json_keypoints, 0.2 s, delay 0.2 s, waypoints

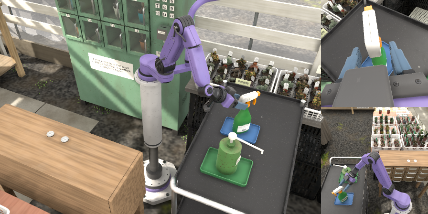R 421 279 1046, 0 84 -54, 100 0 0, 58. Camera 1276 -399 1965, -70 25 -67, 35 94 -1
{"arm": {"points": [421.3, 177.8, 1111.5, 382.2, 278.7, 1046.4, 460.7, 278.6, 1046.5]}}

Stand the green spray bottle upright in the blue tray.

{"arm": {"points": [419.7, 140.8, 1134.6, 380.6, 241.6, 1069.5, 459.1, 241.5, 1069.6]}}
